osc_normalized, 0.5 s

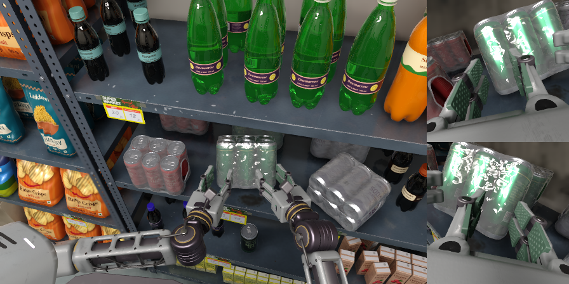R 578 -270 866, 87 43 -24, 42 -90 -9, 50. L 563 -130 868, 97 -20 -16, -20 -98 4, 44. Camera -12 -229 1658, 66 12 -74, 12 -99 -6

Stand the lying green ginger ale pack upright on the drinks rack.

[0.061, 0.138, -0.029, 0.037, 0.026, -0.138, 0.10, 0.209, 0.132, -0.029, 0.004, 0.121, -0.268, 0.22]
